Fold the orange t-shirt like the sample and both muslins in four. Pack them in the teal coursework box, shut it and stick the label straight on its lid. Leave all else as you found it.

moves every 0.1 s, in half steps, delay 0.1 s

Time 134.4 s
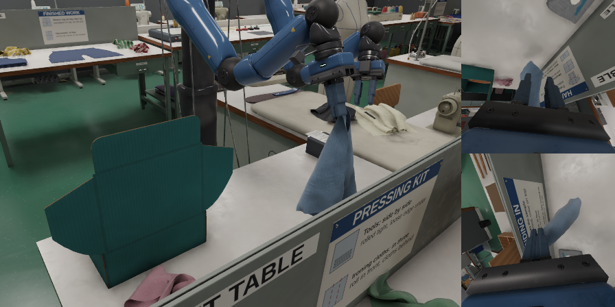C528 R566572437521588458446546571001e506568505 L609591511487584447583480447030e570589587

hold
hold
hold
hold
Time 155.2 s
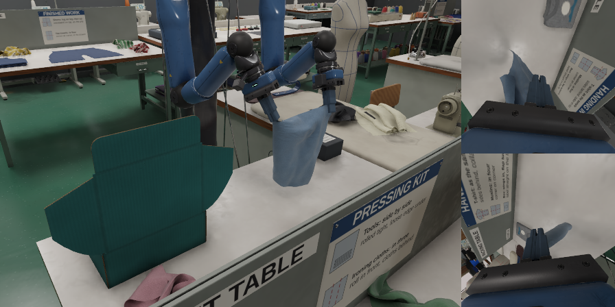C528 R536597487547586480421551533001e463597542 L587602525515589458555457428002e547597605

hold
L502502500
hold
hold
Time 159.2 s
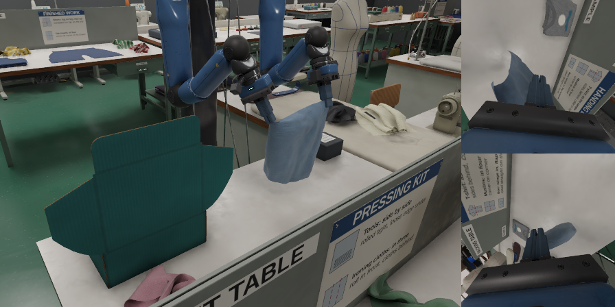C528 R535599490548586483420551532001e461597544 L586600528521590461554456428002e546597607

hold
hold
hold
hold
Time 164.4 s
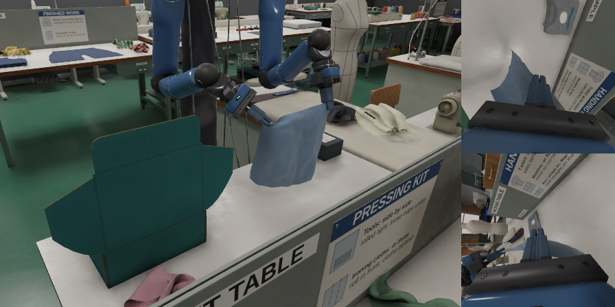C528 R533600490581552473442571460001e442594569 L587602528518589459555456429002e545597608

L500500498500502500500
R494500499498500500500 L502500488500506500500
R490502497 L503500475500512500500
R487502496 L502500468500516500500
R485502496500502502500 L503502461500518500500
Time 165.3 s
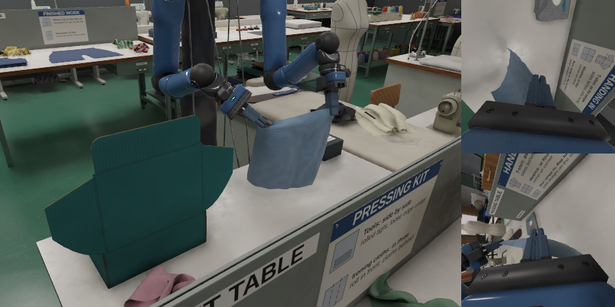C528 R529601489580553471440569460001e443594571 L588603516510590457540457419002e550596599

R483502496498502502500 L499502442500526500500
R483504496498502502500 L497502440500528500500
R485504496498502502500 L496502438500528500500
R485504496498502502500 L496502436500528500500
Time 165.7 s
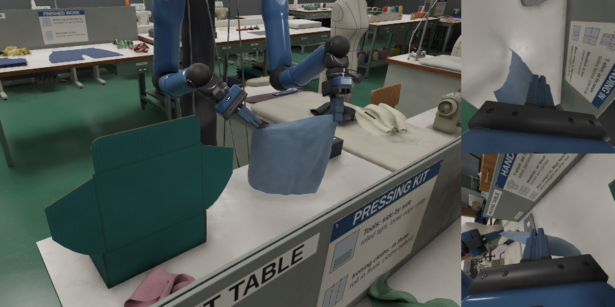C528 R525602488579554469438568460001e443593573 L588604503501590456523457413002e555593589

R485504496497502504500 L494502434500528500500
R488502498 L492502435500530500500
R490502497498502502500 L490502435500530500500
R491502495498502502500 L490502435500528500500
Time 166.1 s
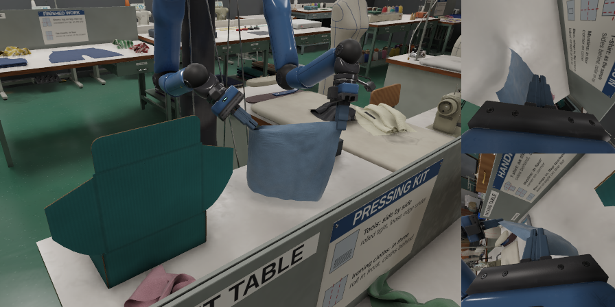C528 R522603487577555467436566460001e443593575 L587604489491590458504458409002e560588577

R493502495498502502500 L488502437500528500500
R494502497498502502500 L488500439500526498500
R494502499496502502500 L487500441500526498500
R496502497496502502500 L485502445500524500500
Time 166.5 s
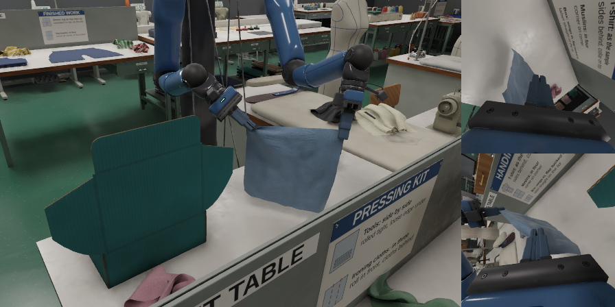C528 R521603486576556466434564460001e443592576 L584605474483590461484458410002e564580566

R498504496498502502500 L486502449500522500500
R500504498498502502500 L486500451500522500500
R500502498 L486500455500520500500
R500502498500502502500 L489500461500518500500
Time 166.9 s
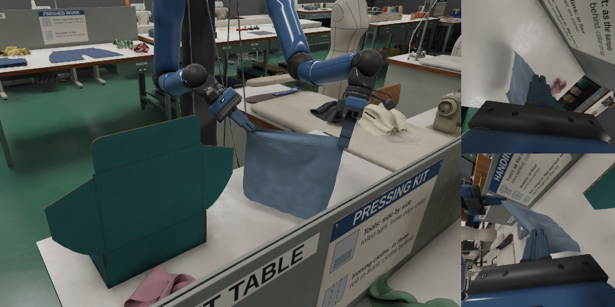C528 R520604485574556463433562460001e442592576 L581606463476591465468459415002e566572555

R500502498 L490500465500516500500
R500500498498500502500 L490500471500514500500
L494500485
L500498496
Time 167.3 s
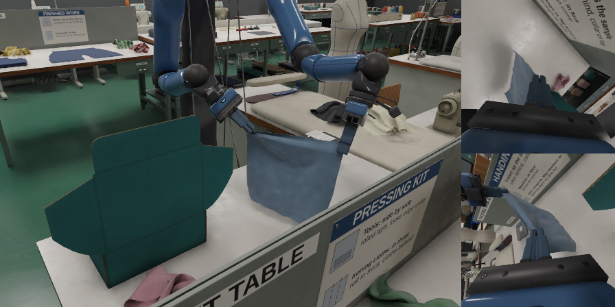C528 R520604485573557462432562461001e442592576 L578606455472591469458459419002e567563547

hold
hold
L502498500
hold
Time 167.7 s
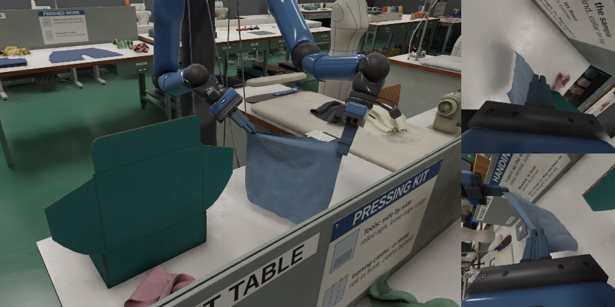C528 R520604485573557462432561460001e442592575 L578606454471591469457459419002e567563547

hold
hold
hold
hold
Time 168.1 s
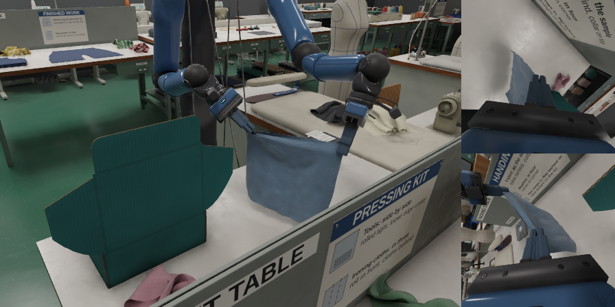C528 R520604484573557462432561460001e442592575 L578606454471591469457459419002e567563547

hold
hold
hold
hold
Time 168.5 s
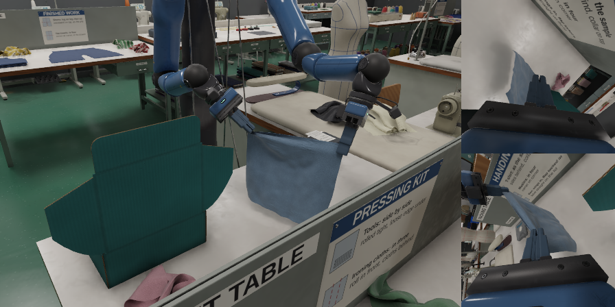C528 R520604485573557462432561460001e442592575 L578606454471591469457459419002e567563547

hold
hold
hold
hold
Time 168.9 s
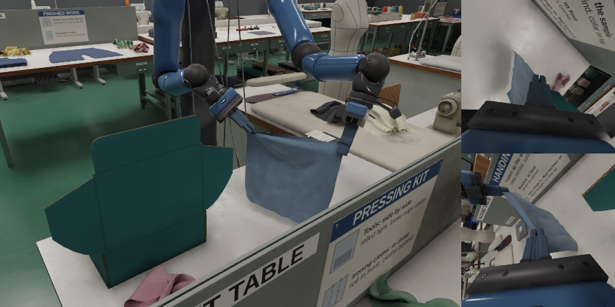C528 R520604484573557462432561460001e442592575 L578606454471591469457459419002e567563547

hold
hold
hold
hold
hold
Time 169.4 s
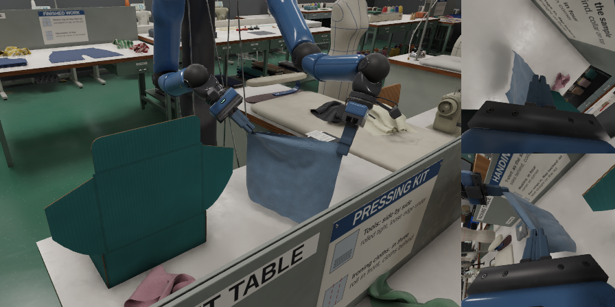C528 R520604484573557462432561460001e442592575 L578606454471591469457459419002e567563547

hold
hold
hold
hold
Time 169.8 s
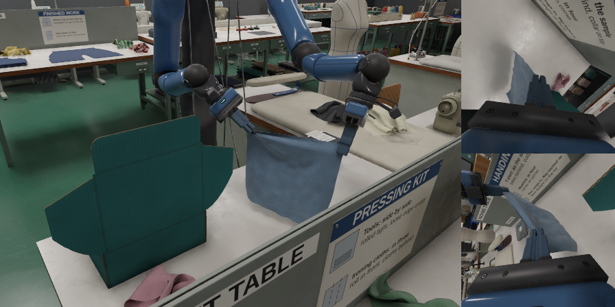C528 R520604484573557462432561460001e442592575 L578606454471591469457459419002e567563547

R501520508500498502500 L505518505502500498500
R504538514498498502500 L507538511
R506546515496498502500 L510546515504500498500
R506544517496496502500 L510542517504500498500
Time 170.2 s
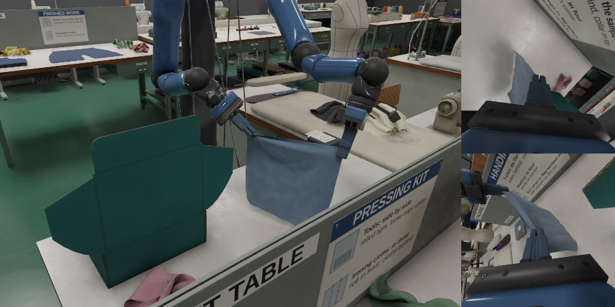C528 R521608486573557462432561460001e441592577 L578610455472591470457460419002e567564547

R511534527494494503500 L515530526502498498500
R517522538495492505500 L521520540
R520516544495492505500 L524514547500498500500
R520514544495492505500 L526512547500498500500
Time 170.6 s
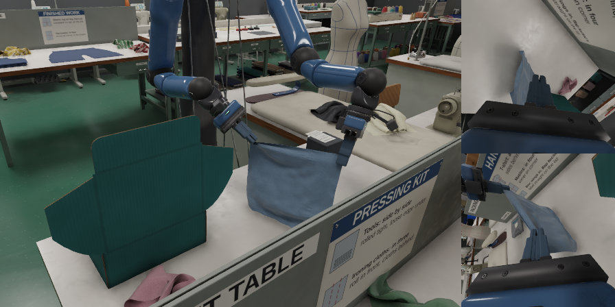C528 R524616491573557463432558455001e436590578 L582618461473592471457462418002e567568552

R520516544492492503500 L526514545500498500500
R520516544492492503500 L526516545
R518522544495490505500 L526520547500496500500
R518526546493488505500 L527522551
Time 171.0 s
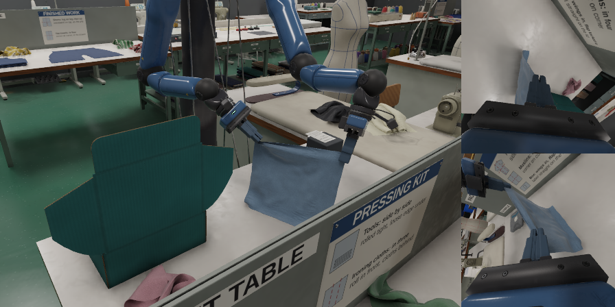C528 R529619500574557463433553448001e427588576 L587621471473592471458462417002e568575560

R518528546493488505500 L525524551500496498500
R518528548493490505500 L525524551500496498500
R516528548493490505500 L525526551500496500500
R516528548493488505500 L527526553500496500500
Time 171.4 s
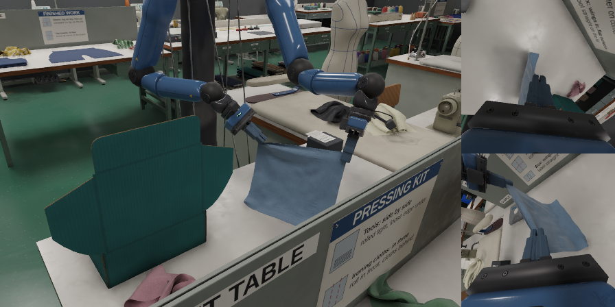C528 R533625509575557466436548440001e420588570 L592626482475592470461462416002e568581569

R521536552493488507500 L530532561500494500500
R523544558493486507500 L533538568500494500500
R524546562493486507500 L533544572500492500500
R522544560495486507500 L533542570500492500500
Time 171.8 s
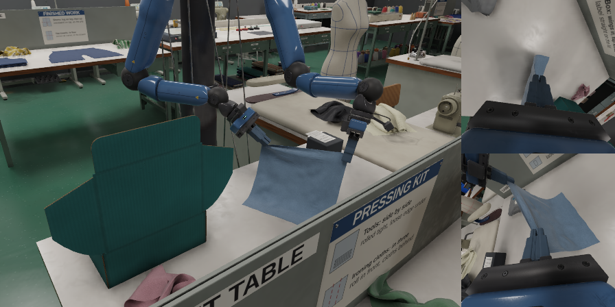C528 R538632520576557469440542432001e417588560 L598634495476592469464462415002e567587579

R519542554497488506500 L530538565500492498500
R514540547501490506500 L527536557502494498500
R513538541503492506500 L525534553502494498500
R511536537503492506500 L522530550500492500500
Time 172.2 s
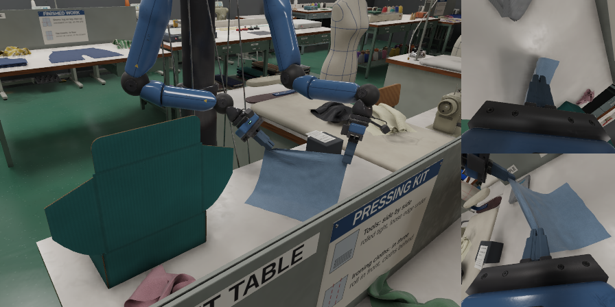C528 R543641531576559473444538426001e420590551 L604643509477592468469462413002e565591588

R505522526 L516518530
R499508510500498504500
L502498500
hold
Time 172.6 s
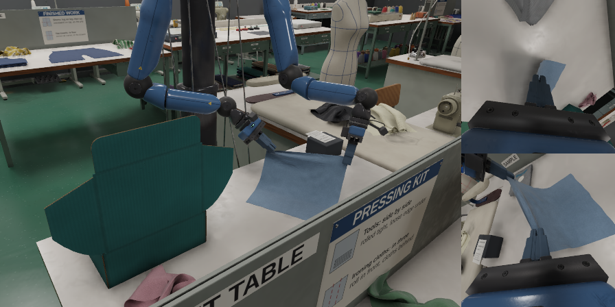C528 R545645536576561476446537425001e423591549 L607648516478592467472462412002e563592592

hold
hold
hold
L504496500
R496500502e496508500 Le502510500
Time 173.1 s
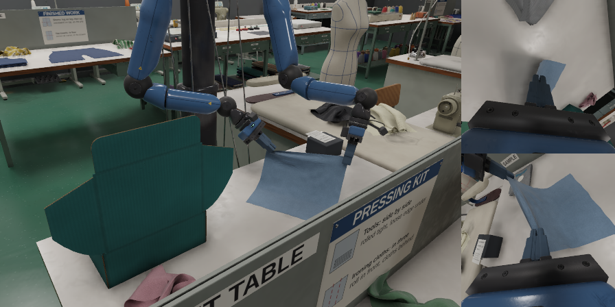C528 R545645536576561476446537425001e423591549 L607648516478592468472462412002e563592592

Re494516499 Le500518500
Re492522499 Le500524498
Re492524501 L502494498e502526498
Re492528501 Le502530498
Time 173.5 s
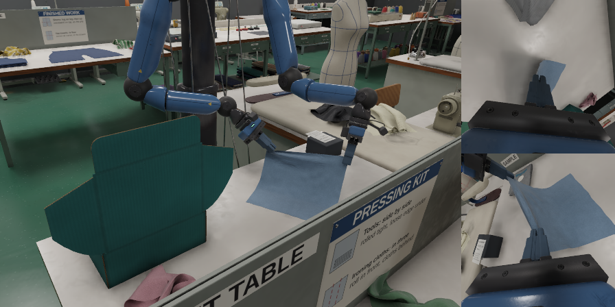C528 R545645536576561476446537425001e422594549 L607648516478592468471462412002e563595592

Re492532501 Le503532496
Re494534501 Le503536496
Re494538501 Le505538495
Re494540501 Le505538493
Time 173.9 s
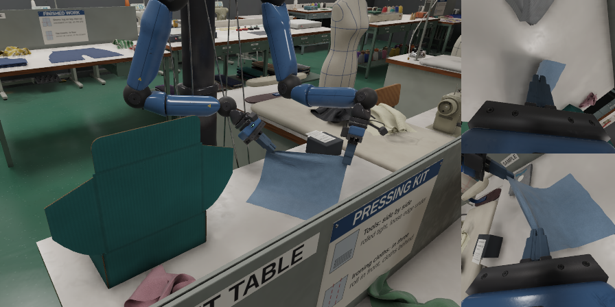C528 R545646536575561476446537425001e421601549 L607648516478592468471462412002e564603592

Re496540500 Le507538493
Re498540500 Le507536493
Re498540500 Le507536491
Re500540500 Le509536491
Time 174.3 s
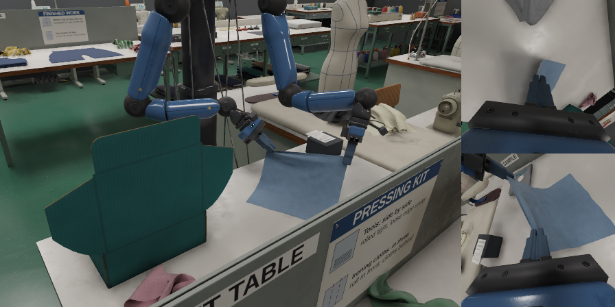C528 R545646536575561476446537425001e421610549 L607648516478592468472462412002e565611591

Re502542500 Le509536491
Re502542500 Le511534491
Re504536500 Le509530491
Re504530501 Le509524491
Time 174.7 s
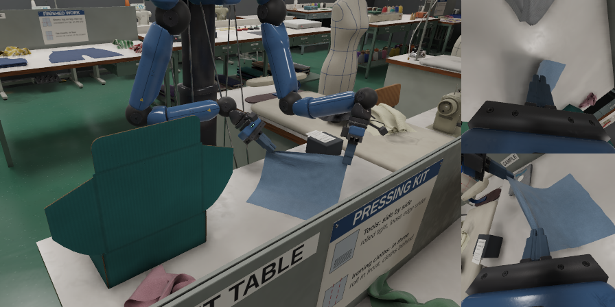C528 R545646536575561476446537425001e421619549 L607648516478592468471462412002e566619589

Re504526501 Le507520493
R496502500e502522500 L502498500e505516493
Re502514500 Le505512495
hold
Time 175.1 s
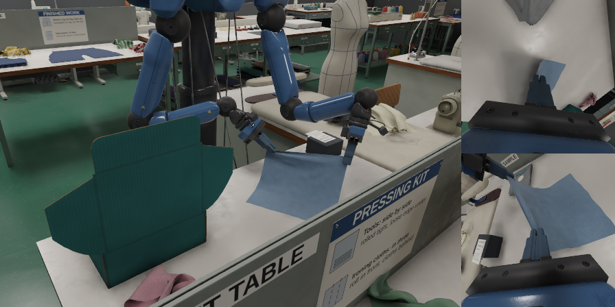C528 R545646536575561476446537425001e422625549 L607648516478592468471462412002e568624588

hold
R496502502
hold
hold
R494502501502500502500 L500500498500500498500
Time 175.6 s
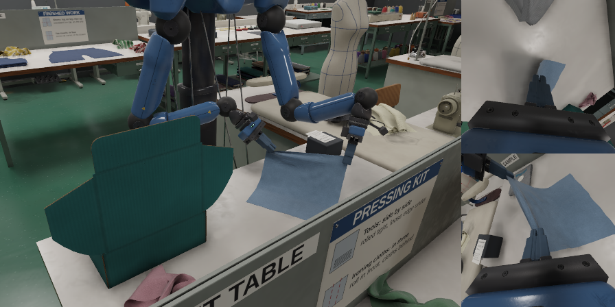C528 R545646536576561476446537425001e422626549 L607647516478592468471462412002e568625587

R489504493506508499500 L495502489503504496500
R484508486512518499500 L487504477505506493500
R482510482514522498500 L484504472505508493500
R480508482514522496500 L484506472505508491500
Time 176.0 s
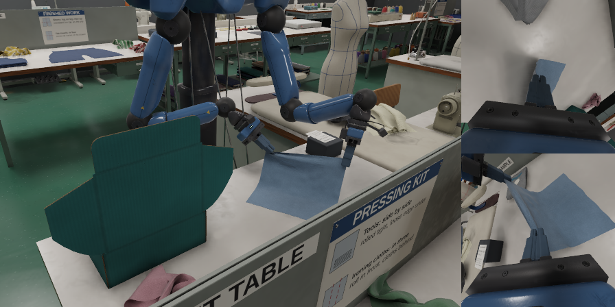C528 R543646534574561473440543432001e421626549 L605648513480593471467465412002e568624586

R480508482514522496500 L484506472505508491500
R479510480514522496500 L484506470507508491500
R479514474518520496500 L482510468511506491500
R478518469519518494500 L481514464513502488500
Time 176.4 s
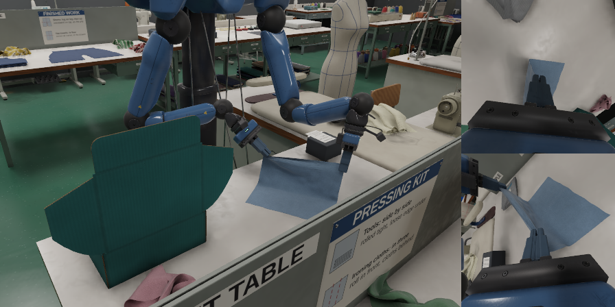C528 R540648529572561467432551447001e419625550 L601650507484596477460472413002e567623581

R475520465521518491500 L481518462512498486500
R475520465521518491500 L479518462514498486500
R477520465519518492500 L479516462515498488500
R477522465519518492500 L479518462515500488500
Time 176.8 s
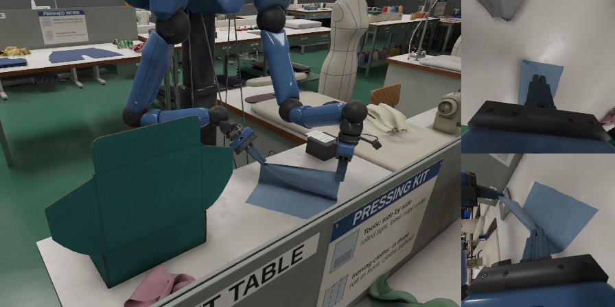C528 R535652522572562467430563465001e415623557 L596654499493599487458485410002e565620574

R477528463523518491500 L481524462518500486500
R477532461523518491500 L481530460524500485500
R477534459523520491500 L479532460526500485500
R479534460523520489500 L479530460524500485500
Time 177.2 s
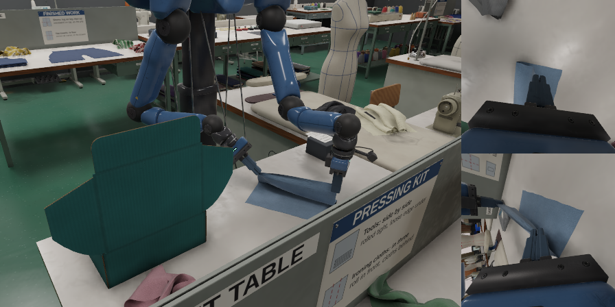C528 R531659513572562468432572485001e417622568 L592660490503600504458504409002e562615564

R482528466521518489500 L482526466521500487500
R485524474517516492500 L484522472517500490500
R487524477515514494500 L487522475515500490500
R487522477515512494500 L489520479513500490500
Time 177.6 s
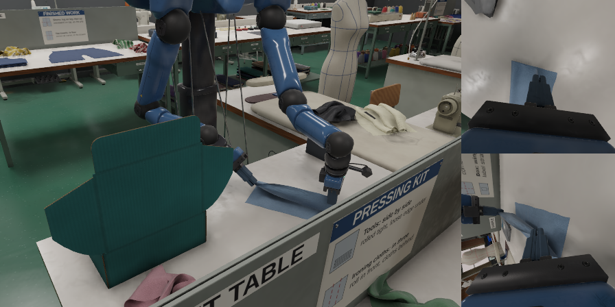C528 R527665506572562467436577505001e422622576 L588666483512597519459522411002e560604550

R492512485510508497500 L492510487507502495500
hold
L498500502500500500500
L500500502
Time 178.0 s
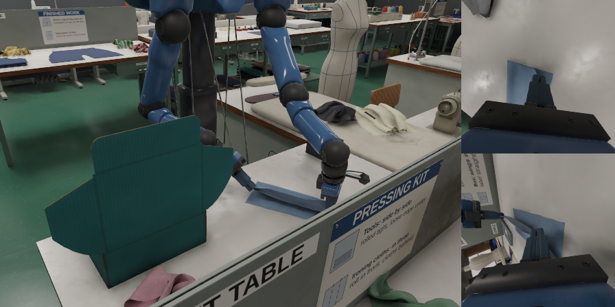C528 R526667504572562468438578513001e426623578 L587668480515596523460528413002e560596543

hold
L500500500
hold
hold
hold
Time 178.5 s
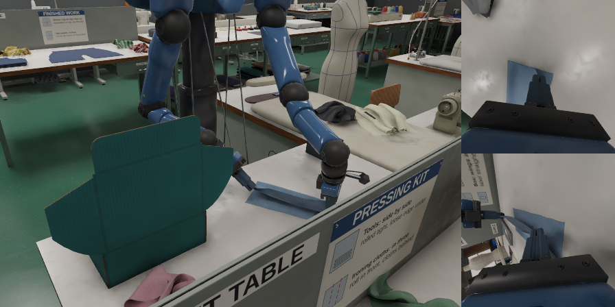C528 R526667504572562468438578513001e426623578 L587668480515596523460528413002e560596543

hold
Re500506502 L500498502e500508500
Re500514502 Le500520502
Re498524502 L500498500e498528502
Re498530502 Le498534502
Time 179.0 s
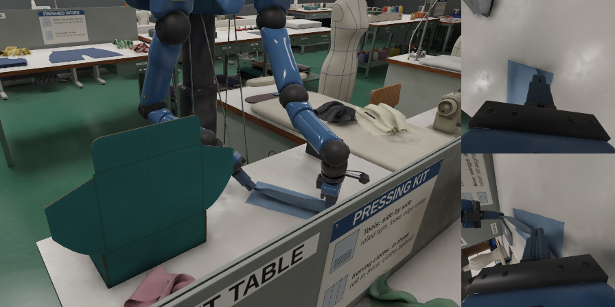C528 R525667504571562468438578512001e426624578 L587668480515596523460527413002e559598543

Re498534502 Le498538502
Re500536502 Le500538502
Re500534502 L500498500502500500500e500534500
Re500530500 L500500500e500528498
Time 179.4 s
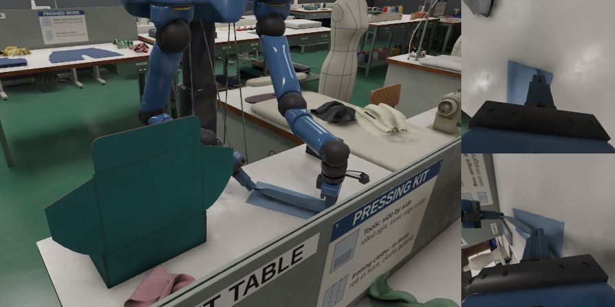C528 R525667504572562468438578513001e425631578 L587668480515596523460527413002e559606544

R500500500 L500500500e500520500
L500500500
hold
hold
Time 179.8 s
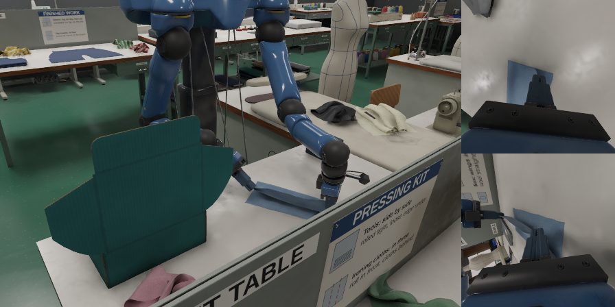C528 R525667504571562468438578513001e426636578 L587668480515596524460528413002e559611544

hold
R498512496504504498500 L500512500502500500500
R497524490507506495500 L498524498504500498500
R494528487507506495500 L498528496506500497500
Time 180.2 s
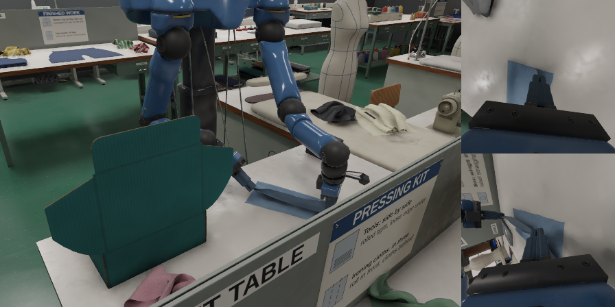C528 R525668504572562467439578514001e426636578 L587669480515596525460529413002e559610544

R494526487506506497500 L498528496506500497500
R495524491506506497500 L500524496504500498500
R495522493 L500522496
R497522494504504500500 L500520496502500500500
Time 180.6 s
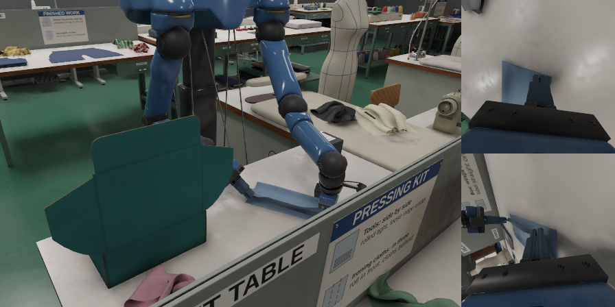C528 R524674501572561467442579521001e428636580 L587675480517594528460533414002e559605540

R497520494 L498518496
R498512496502502500500 L498510498
hold
L500500500
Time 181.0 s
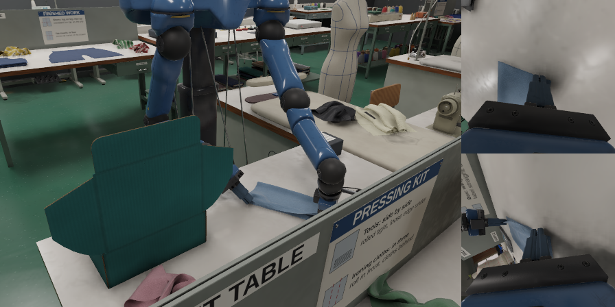C528 R524678500571562467443579523001e430637580 L586679479517594529460534415002e560599536

hold
hold
hold
R498498500500500500510 L500500500500500500510
R498496502500500500508 L500498500
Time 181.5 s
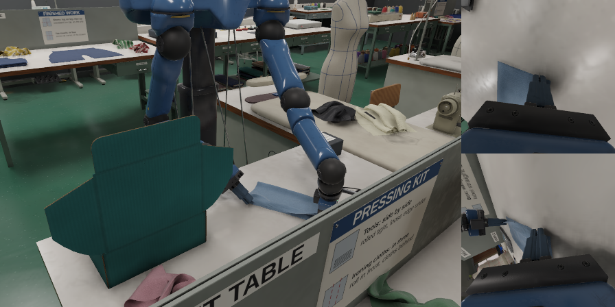C528 R524678500571562467443579523001e430637580 L586679479517594529460533415002e560598536

R498496502 L498496498
R496496502 L498498498500500498506
R491494505 L497498492494500501500
R485492508 L495498489488500501500
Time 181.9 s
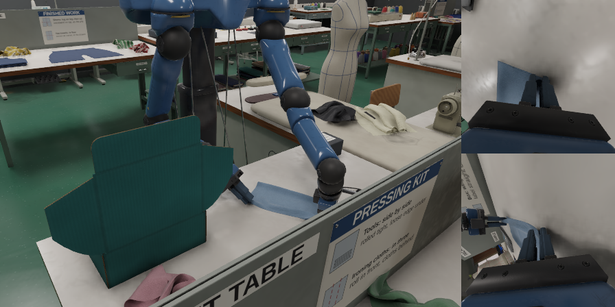C528 R523677500571562467443579523011e429636580 L586679478518594529461534414013e559598535

R481490510 L495498489484502502500
R481488510 L493496489484502504500
R485484508 L495488493486500504500
R488476503500500502500 L497478494488500503503
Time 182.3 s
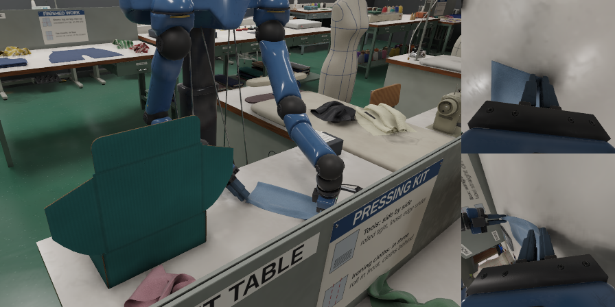C528 R519675502571562467443579524010e429634584 L585678476516597519459524412013e558608542

R490474503502500504503 L498474496489500505500
R491474505503500506500 L498474496491500505500
R494484503 L498484498494500503500
hold
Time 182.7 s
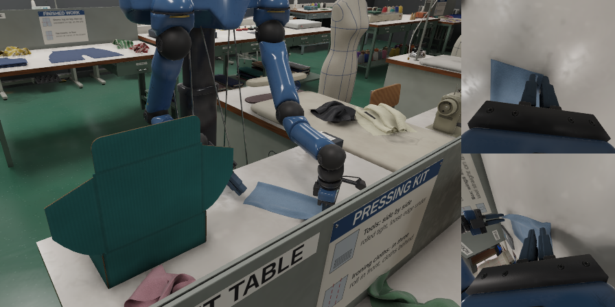C528 R517670503570564468441577524012e428633586 L584673475513599510459515410013e558614546

R500500500
hold
hold
L500500502
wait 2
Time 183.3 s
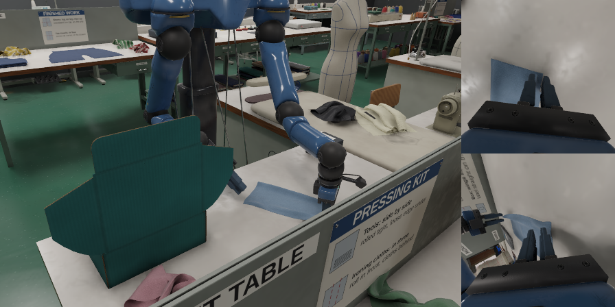C528 R517669503569564468441577525012e428633586 L584672475512599509459514410016e558614547

hold
R519498494505500505500 L503498508498486502500
R538496485510500513503 L506494517495472505500
R546494480512500517500 L509494521493468505500
R544496482512500517500 L509496521495468505503
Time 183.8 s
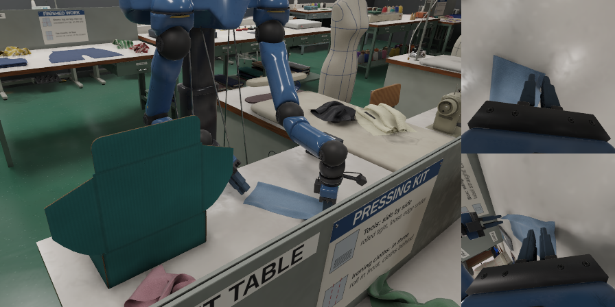C528 R521669502567568470437573527012e430637579 L585672477510599508468511406016e559616549

R544496484510500517500 L509494521495466505500
R544494484510498517504 L507494521495466505500
R542494483512498517500 L509494521494466503500
R542494483512500515500 L509494521495468505500
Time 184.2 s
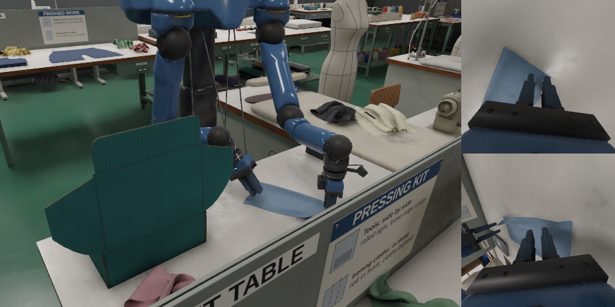C528 R531668498557579477428562533017e440643564 L586671481505600505493506400019e561621554

R544494482512500515500 L508494519495468505500
R544494484510500517503 L509496521495468505500
R544494484510500517500 L509494521495468505500
R542494485512500517500 L509494521494466503503
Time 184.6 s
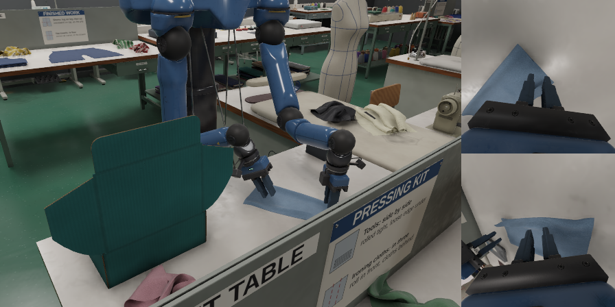C528 R540667494547587484422550537020e455646550 L588669486500600502517501402019e562625559

R542492483512500517500 L508494519494466503500
R542492483512500515500 L506494519495468505504
R542492485510500515500 L508494519493468505500
R542492485510500517504 L509494521495468505500
